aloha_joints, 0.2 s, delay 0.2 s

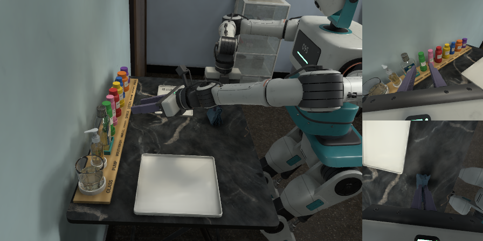R joints 84 25 -86 107 85 -93 -12, 405 -57 70, 1 1 -100, -100 -6 -1, 7. L joints 111 39 -129 95 23 -16 -90, 693 129 176, 78 -43 -45, -48 -88 0, 44. Torso joints 267. Base. Camera 610 980 710, -5 -82 -56, -100 2 7
[1.937, 0.676, -2.255, 1.649, 0.408, -0.279, -1.563, 0.34, 1.469, 0.433, -1.496, 1.865, 1.479, -1.618, -0.203, 0.05, 0.267, 0.000, 0.000, 0.000]

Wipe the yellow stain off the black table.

[1.945, 0.675, -2.260, 1.651, 0.414, -0.278, -1.563, 0.34, 1.461, 0.768, -1.488, 2.075, 1.499, -1.611, -0.328, 0.04, 0.265, 0.000, 0.000, 0.000]
